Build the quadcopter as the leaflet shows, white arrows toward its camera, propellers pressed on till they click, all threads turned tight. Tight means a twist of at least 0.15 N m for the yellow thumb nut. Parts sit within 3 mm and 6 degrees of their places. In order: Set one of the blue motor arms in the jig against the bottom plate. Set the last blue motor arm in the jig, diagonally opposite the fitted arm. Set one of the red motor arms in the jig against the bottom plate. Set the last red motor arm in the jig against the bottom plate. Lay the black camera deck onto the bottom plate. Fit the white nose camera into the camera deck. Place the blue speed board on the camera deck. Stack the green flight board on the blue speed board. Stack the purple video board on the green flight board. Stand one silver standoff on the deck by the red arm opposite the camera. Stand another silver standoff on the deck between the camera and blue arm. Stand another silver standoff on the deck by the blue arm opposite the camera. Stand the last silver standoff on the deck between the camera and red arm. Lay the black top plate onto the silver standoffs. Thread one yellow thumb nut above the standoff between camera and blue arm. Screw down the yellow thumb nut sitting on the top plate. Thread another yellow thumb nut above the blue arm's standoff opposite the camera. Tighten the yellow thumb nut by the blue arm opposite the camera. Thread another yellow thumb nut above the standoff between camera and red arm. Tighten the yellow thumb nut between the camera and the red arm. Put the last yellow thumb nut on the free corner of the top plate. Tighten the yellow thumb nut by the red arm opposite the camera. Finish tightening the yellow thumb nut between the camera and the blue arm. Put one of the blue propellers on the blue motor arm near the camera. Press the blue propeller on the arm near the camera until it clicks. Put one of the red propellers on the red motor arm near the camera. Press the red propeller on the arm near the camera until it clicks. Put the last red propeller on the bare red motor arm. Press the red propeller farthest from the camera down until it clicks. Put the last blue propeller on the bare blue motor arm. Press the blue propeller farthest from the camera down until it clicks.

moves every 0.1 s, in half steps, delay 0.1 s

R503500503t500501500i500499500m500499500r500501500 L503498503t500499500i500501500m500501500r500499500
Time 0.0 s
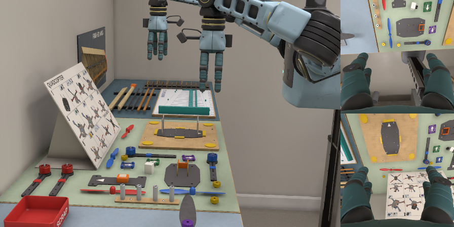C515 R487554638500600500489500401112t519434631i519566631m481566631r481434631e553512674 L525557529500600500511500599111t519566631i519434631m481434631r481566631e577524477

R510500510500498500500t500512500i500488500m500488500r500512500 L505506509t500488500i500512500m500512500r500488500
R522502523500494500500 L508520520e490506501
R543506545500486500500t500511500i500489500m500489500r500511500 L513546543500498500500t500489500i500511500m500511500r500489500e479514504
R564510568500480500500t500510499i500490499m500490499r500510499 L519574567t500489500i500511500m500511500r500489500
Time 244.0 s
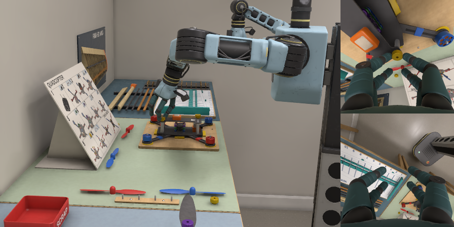C515 R571569738500600500545500411042t519471631i519529631m481529631r481471631e641546739 L488610642473594523435500424019t519517631i519482631m481484631r481516631e514539555

L514500503501634501500t500491497i500517494m500513495r500487495
L513498502503644500500t500488495i500520492m500517492r500483492
L514498500503648500500m500513494
L516498496503650500500t500487496i500520492m500509496r500490496
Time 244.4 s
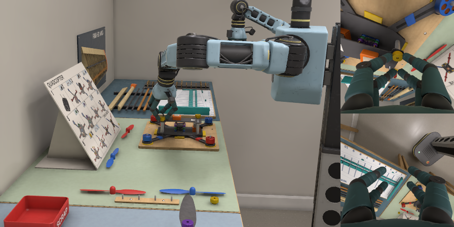C515 R571569738500600500545500411042t519471631i519529631m481529631r481471631e641546739 L491610643497594535401501489016t519516630i519484631m481494627r481506627e514544552

L516498493503650500500r500491496
L513498490503650500500t499488496i500521491
L513498488503650500500
L512498486503650500500
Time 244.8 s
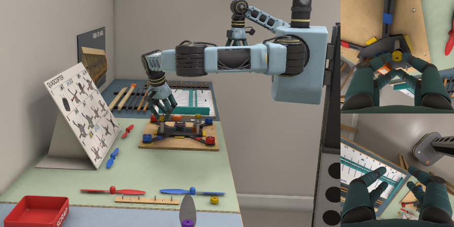C515 R571569738500600500545500411042t519471631i519529631m481529631r481471631e641546739 L494610642525594526427501568015t519515630i519484631m481494627r481505627e513549561

L509498483500650500500t500489496i500520492r500492497
L506498483500650500500
L502498482500650500500
L498498483500650500500t500490496i500519492m500507497r500493496e520486585
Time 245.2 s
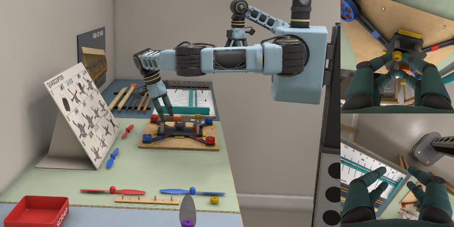C515 R571569738500600500545500411042t519471631i519529631m481529631r481471631e641546739 L495610639536593498503500600015t518516631i519484631m481494627r481506628e515549576

L495498483500650500500m500506497r500494496
L492498486500650500500t500491496i500517493r500495497
L490498487500650500500
L488498490500650500500t500489496i500519492m500507497r500493497
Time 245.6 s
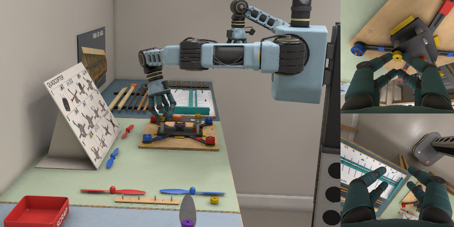C515 R571569738500600500545500411042t519471631i519529631m481529631r481471631e641546739 L494610637522593472578500563016t519516630i519484631m481494627r481506627e518547585

L487498493500650500500t500488496i500520491m500509496r500491496
L486498497500648500500
L486498500500648500500t500487495
L486498502500648500500
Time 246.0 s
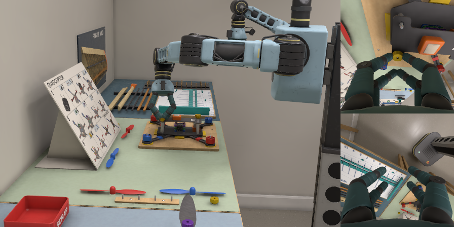C515 R571569738500600500545500411042t519471631i519529631m481529631r481471631e641546739 L491610636493593465598501482015t519517631i519485631m481494627r481506628e516543582

L489498505499650499500
L491498508499648499500
L493498510499640499500
L496498507501600499500
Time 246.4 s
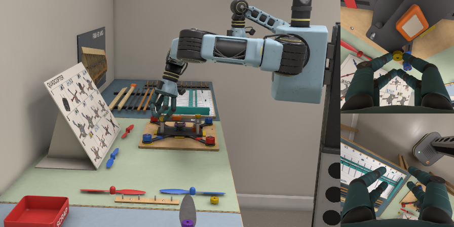C515 R571569738500600500545500411042t519471631i519529631m481529631r481471631e641546739 L488610638469593482551500414015t519517631i519485631m481494628r481506628e514539573

L499498501501556499500
hold
hold
hold
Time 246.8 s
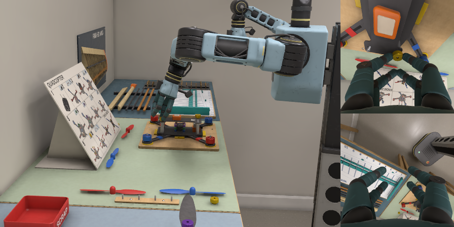C515 R571569738500600500545500411042t519471631i519529631m481529631r481471631e641546739 L488610639465593494518500402015t519516630i519485631m481494628r481506628e514538569

hold
L500498497500494500500t500494498i500510496m500504498r500496498
L500498497500488500500t500501500i500501500m500499500r500499500
L500498494500474500500t500502500i500498500m500498500r500502500
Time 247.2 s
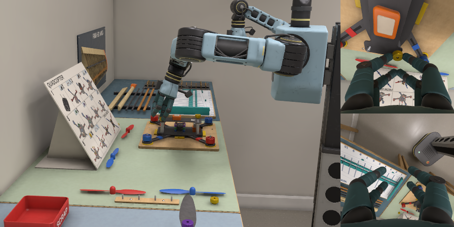C515 R571569738500600500545500411042t519471631i519529631m481529631r481471631e641546739 L488610639465593493520500402017t519517631i519484631m481493628r481506628e514538569

L502498493500456500500t500504500i500496500m500496500r500504500
L505500490500430500500t500504500i500495500m500496500r500505500
L507500490500404500500
L512498489500380500500t500501500m500493502r500508502
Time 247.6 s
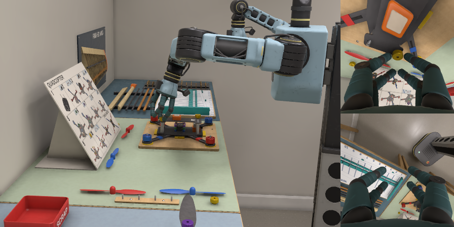C515 R571569738500600500545500411042t519471631i519529631m481529631r481471631e641546739 L488610637470593481553500415026t519522631i519480631m481489628r481510628e515539574

L514498489500364500500m500492502r500509502
L516498491499356501500m500491502r500509502
L517500492499352501500m500493502r500507502
L517500495499352501500
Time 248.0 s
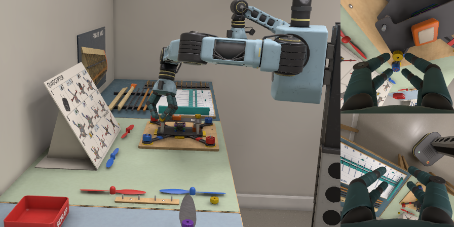C515 R571569738500600500545500411042t519471631i519529631m481529631r481471631e641546739 L490610636493593465598500479027t519522631i519478631m481481630r481519630e517544583

L517500498499352501500
L516498502499352501500
L515498505500350500500m500499500r500501500
L513498507500350500500
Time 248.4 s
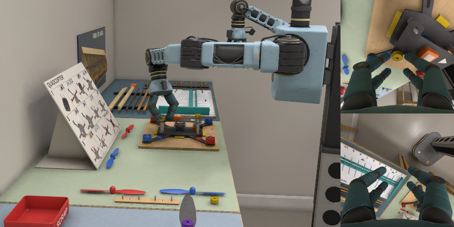C515 R571569738500600500545500411042t519471631i519529631m481529631r481471631e641546739 L494610637522593471580500560027t519522631i519478631m481479631r481521631e517548585

L511500509500350500500e486508453
L507498510499350501500
L504498513500350500500
L501498513500350500500
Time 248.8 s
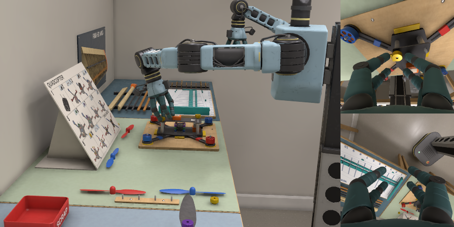C515 R571569738500600500545500411042t519471631i519529631m481529631r481471631e641545739 L495610640535594501495500600027t519522631i519478631m481478631r481521631e515549575

L497498511500350500500
L494498508500350500500
L491498508501350499500
L490498507501350499500e502478426
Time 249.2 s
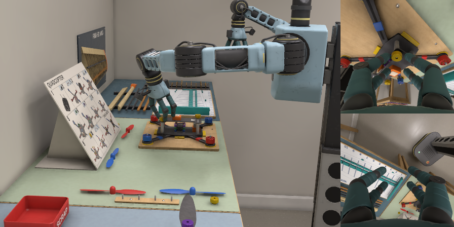C515 R571569738500600500545500411042t519471631i519529631m481529631r481471631e641545739 L493610643521594527421500561027t519522631i519478631m481478631r481522631e513548560

L490498504501350499500
L489498502501350499500
L487498498503350500500
L487498495503350500500
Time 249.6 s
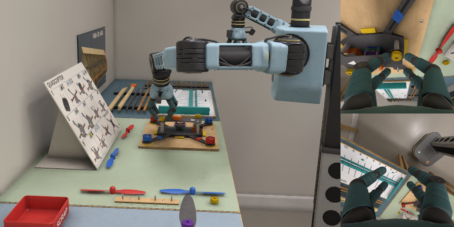C515 R571569738500600500545500411042t519471631i519529631m481529631r481471631e641546739 L491610643497594535400500491027t519522631i519478631m481478631r481522631e514543552

L489498491503350500500
L490498490503348500500
L492498488501356501500e497480555
L493498490501396501500e499484545
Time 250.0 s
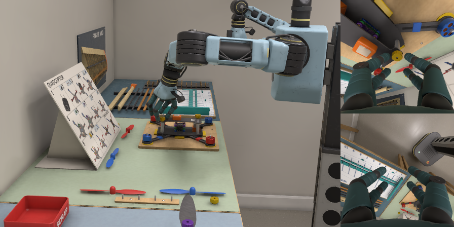C515 R571569738500600500545500411042t519471631i519529631m481529631r481471631e641546739 L488610642471594521441500419027t519522631i519478631m481478631r481522631e514539557

L496498493501442501500e499492528
hold
L502498496
hold
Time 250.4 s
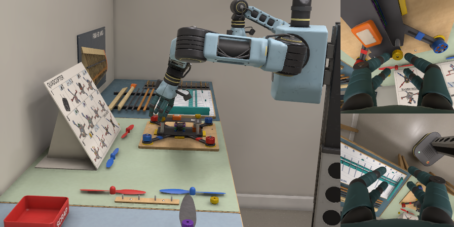C515 R571569738500600500545500411042t519471631i519529631m481529631r481471631e641545739 L488610641466593513464500407027t519522631i519478631m481478631r481522631e514537560

hold
L501500499500506500500t500496500i500505500m500504500r500496500
L501500499500512500500
L503500500500526500500t500496500i500505500m500504500r500496500
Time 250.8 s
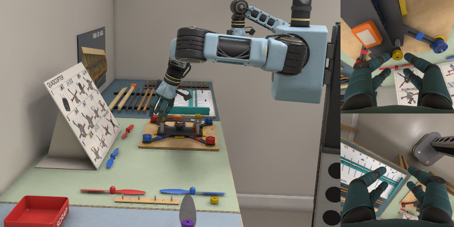C515 R571569738500600500545500411042t519471631i519529631m481529631r481471631e641545739 L488610641467593514461500408021t519519631i519481631m481480631r481520631e514538560

L506498500500542500500t500496500i500504500m500504500r500496500
L507498502499570499500t499500500i500502499m500501500r500499500
L510498505499594499500t500496499i500509497m500507498r500493498
L510500505500616500500t500491497i500516494m500513495r500487495
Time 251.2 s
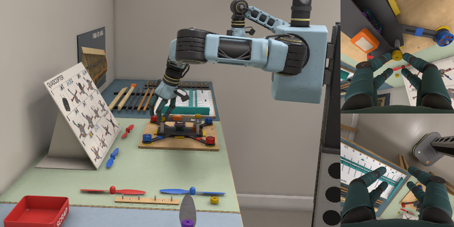C515 R571569738500600500545500411042t519471631i519529631m481529631r481471631e641545739 L489610642474594523432500426018t519518631i519483631m481484631r481516631e514539556

L513500505503630500500t500488495i500520491m500517492r500483492
L513498502503638500500i500519492m500513494r500487494
L514498500503640500500t500487495i500520491m500509496r500491496
L514498498501642501500
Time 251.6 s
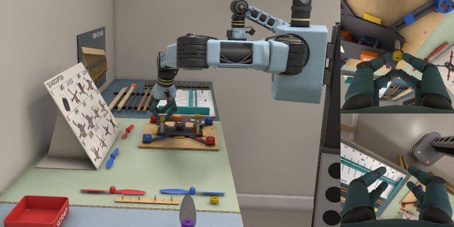C515 R571569738500600500545500411042t519471631i519529631m481529631r481471631e641545739 L491610643498594535400501493015t519516630i519484631m481494626r481506626e514543552

L514498495501642501500
L514498492503642500500
L513498490501642499500
L512498486501642499500
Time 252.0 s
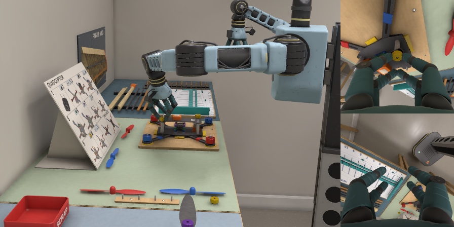C515 R571569738500600500545500411042t519471631i519529631m481529631r481471631e641545739 L494610642527593523433501574015t519516630i519484631m481494627r481506627e513548559

L509498486501634499500
L506498489501598501500
L504498493501554501500
hold
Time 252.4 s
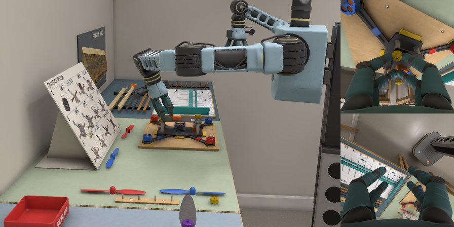C515 R571569738500600500545500411042t519471631i519529631m481529631r481471631e641545739 L495610640535593508477500597015t519516630i519484631m481494627r481506627e514549570

Lt500490497i500518493m500505498r500495498
Lt500491497i500516494m500503499r500497499
Lt499495499i500510497m500498502r500502502
L501498499500498500500t500497499i500505498m500499500r500501500
L501498499500494500500t500499500i500501500m500501500r500499500
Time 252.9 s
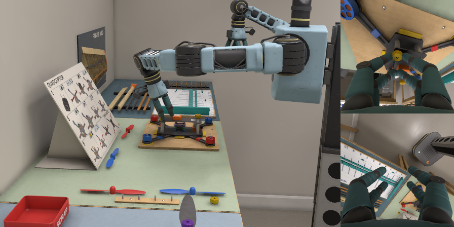C515 R571569738500600500545500411042t519471631i519529631m481529631r481471631e641545739 L495610640535593507479500598016t519517631i519483631m481492628r481507628e514549570

L501498499500482500500t500502500i500498500m500499499r500501499
L500498500500468500500t500504500i500497500m500497500r500503500
L500498503500444500500t500504500i500496500m500496500r500504500
L498500504500418500500m500497500r500503500e497490450
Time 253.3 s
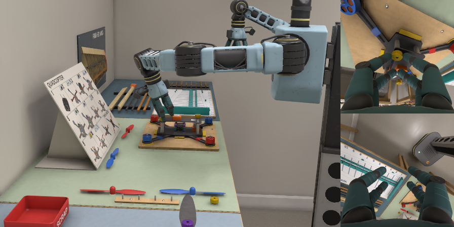C515 R571569738500600500545500411042t519471631i519529631m481529631r481471631e641545739 L495610641533593513464500593023t519520631i519480632m481490628r481509628e514549567

L496500507500394500500t500501500m500493501r500507501
L491498505500378500500t500501500m500492502r500509502
L490498504500368500500m500491503r500509503
L489498502501364501500m500493502r500507502
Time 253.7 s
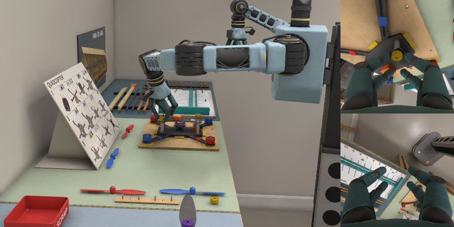C515 R571569738500600500545500411042t519471631i519529631m481529631r481471631e641545739 L493610643518594529415500552026t519521631i519478632m481483629r481517629e514546557

L490498501503362500500
L489498500503362500500m500497501r500503501
L489498497501362499500
L489498494501362499500
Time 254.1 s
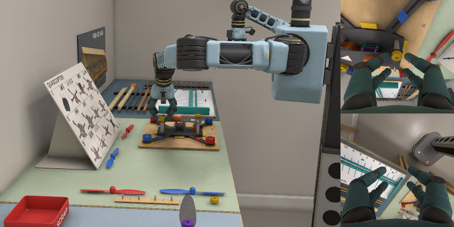C515 R571569738500600500545500411042t519471631i519529631m481529631r481471631e641545739 L490610643491594534403499476027t519522631i519478632m481479631r481521631e514541552

L490498490501362499500e499466534
L492498488501362501500e499472545
L492498488501384501500
L496498493501426501500
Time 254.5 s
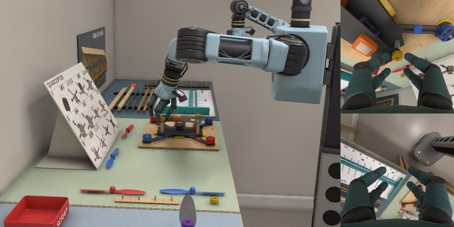C515 R571569738500600500545500411042t519471631i519529631m481529631r481471631e641546739 L488610642470594519446500416027t519522631i519478632m481478631r481522631e514537558

hold
hold
hold
hold
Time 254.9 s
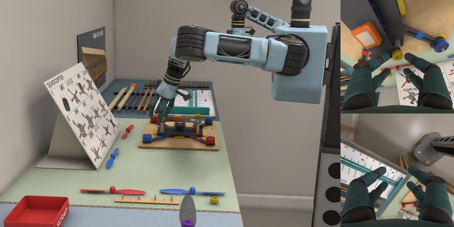C515 R571568738500600500545500411042t519471631i519529631m481529631r481471631e641546739 L488610641467593515459500409027t519522631i519478632m481478631r481522631e514537560

Lt500495500i500506499m500506500r500494500
L503500497500504500500t500490500m500510500r500490500
L503500497500508500500t500493500i500506499m500505500r500495500
L501500499500512500500t500501500i500505500m500505500r500495500
L501498499500518500500t500494498i500510497m500509497r500491497
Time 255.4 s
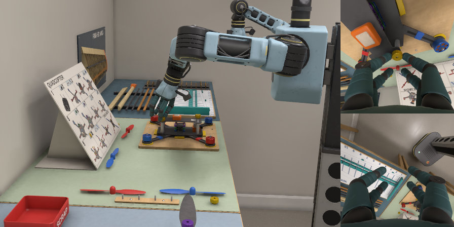C515 R571569738500600500545500411042t519471631i519529631m481529631r481471631e641546739 L488610641468593515457500410018t519516631i519482631m481485631r481515631e514537559

L503498500500526500500t499480491i500529485m500527485r500473485
L503500500500536500500t499469482i500542470m500539470r500461470
L504500502500552500500t500468480i500544466m500535471r500465471
L507498502500566500500t500474485i500539474m500527480r500473480
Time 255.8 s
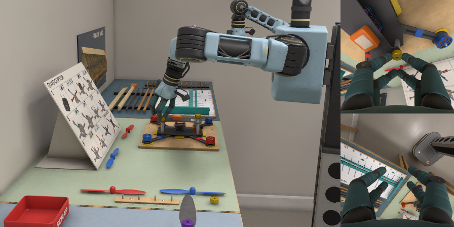C515 R571569738500600500545500411042t519471631i519529631m481529631r481471631e641546739 L488610642471594520443500418014t518515630i519484631m481495627r481505627e514537557

L510496502500576500500t500477488i500536477m500524483r500475483
L511496503500580500500t500474485i500540471m500529478r500471478
L511498500501582499500t500471482i500544466m500532473r500468473e501514483
L511498500503582500500t500470482e500512489
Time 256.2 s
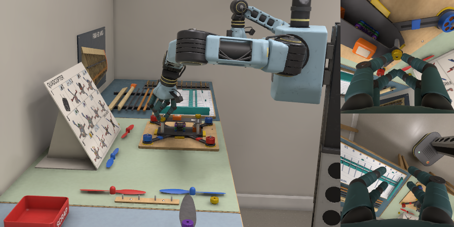C515 R571569738500600500545500411042t519471631i519529631m481529631r481471631e641546739 L489610643482594530414500448014t518514630i519484631m481495627r481505627e514540553

L510498499503582500500r500467473e500516492
L511498498501582501500
L510496496500582500500
L511496495500582500500
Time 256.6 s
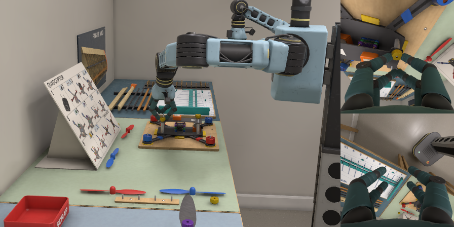C515 R571569738500600500545500411042t519471631i519529631m481529631r481471631e641546739 L491610644500593536400500498013t518514630i519484631m481495627r481505627e514542552

L510498493500582500500
L509498492500582500500
L509496492500582500500
L507496490500582500500
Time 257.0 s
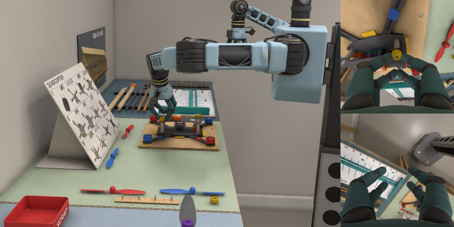C515 R571569738500600500545500411042t519471631i519529631m481529631r481471631e641546739 L493610643514593533408500538013t518514630i519484631m481495627r481505627e514546556

L507496490501582501500
L506498489501582501500
L503498489501582501500
L500498497500498500500t500471483i499544466r500468473
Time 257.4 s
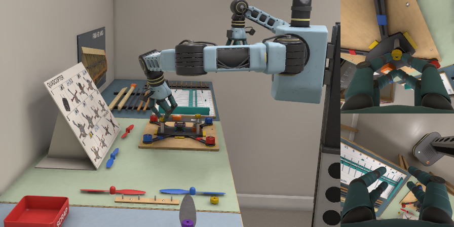C515 R571569738500600500545500411042t519471631i519529631m481529631r481471631e641545739 L495610642527593523435500576013t518514630i519484631m481495627r481505627e513548562

hold
hold
hold
hold
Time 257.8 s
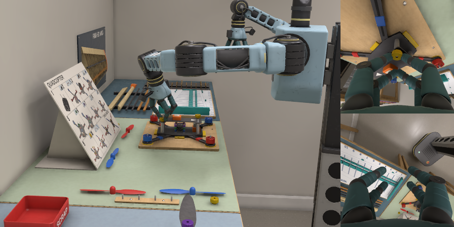C515 R571569738500600500545500411042t519471631i519529631m481529631r481471631e641545739 L495610642526593525431500572013t518514630i519484631m481495627r481505627e513548560

hold
hold
L500498494501506501500t501471483i499544465
L500498494501516501500i499544465
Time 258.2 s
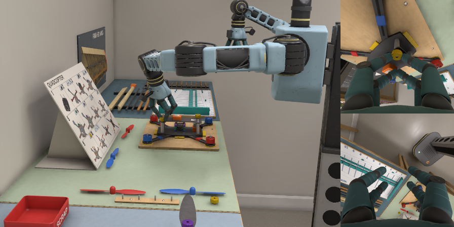C515 R571569738500600500545500411042t519471631i519529631m481529631r481471631e641546739 L495610643526593525430500572013t518514630i519484631m481495627r481505627e513548560

L500496494501524501500i499544465
L499496493500528500500i499544465
L499496493500522500500i499544465
Li499544465
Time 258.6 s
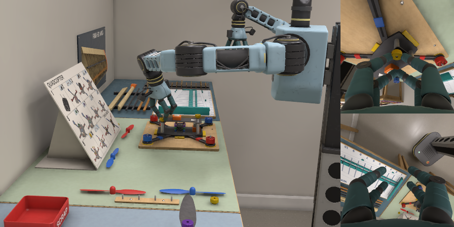C515 R571569738500600500545500411042t519471631i519529631m481529631r481471631e641545739 L495610642529593522440500580013t519514630i519484631m481495627r481505627e513549562

L497496494500506503500i499544465
Li499544465
Li499544465
Li499544465
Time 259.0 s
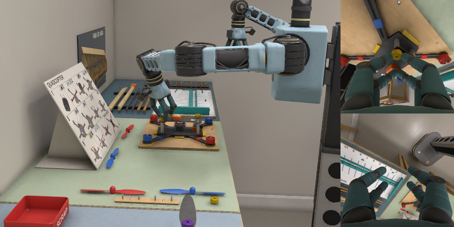C515 R571569738500600500545500411042t519471631i519529631m481529631r481471631e641545739 L495610642530593521443500582013t519514630i519484631m481495627r481505627e513549563

L497496494500508500500i499544464
L497496491500532500500i499544464
L499498490500554500500i499544464
L500498489500562503500i499544465
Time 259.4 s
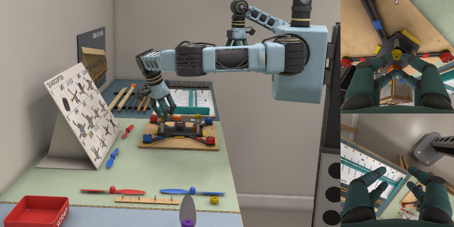C515 R571569738500600500545500411042t519471631i519529631m481529631r481471631e641545739 L495610642533593516455500589013t519514630i519484631m481495627r481505627e514549565

L500496489500560503500i499544464
L499496490501556501500i499544464
L497496491500548500500i499544464
L499496493500532500500i499544464
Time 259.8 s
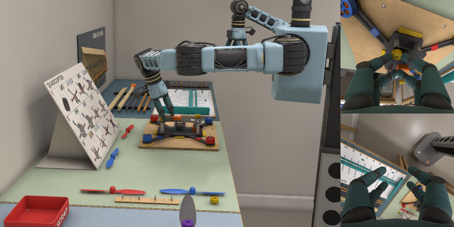C515 R571569738500600500545500411042t519471631i519529631m481529631r481471631e641545739 L496610640536593506486500599013t519514630i519484631m481495627r481505627e514549571

L497496494i499544464
Li499544464
L497496497500504503500i499544464
Li499544464
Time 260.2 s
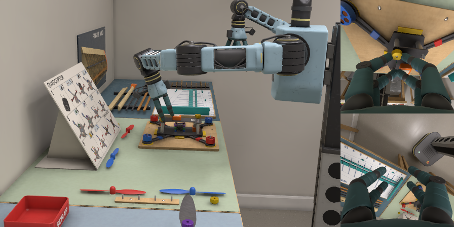C515 R571569738500600500545500411042t519471631i519529631m481529631r481471631e641545739 L496610640537593503493500600013t519514630i519484631m481495627r481505627e514549572

Li499544464
L497496494501518501500i499544464
L496496493501544501500t500471484i499544464
L497496491501552501500i499544464
